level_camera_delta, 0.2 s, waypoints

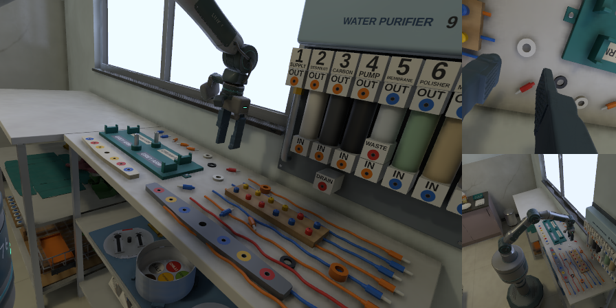R 5 231 787, -7 100 6, -71 -9 70, 44. Base. Camera 1197, 5 33 94, 99 -15 0

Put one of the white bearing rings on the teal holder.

R499520500500500500500
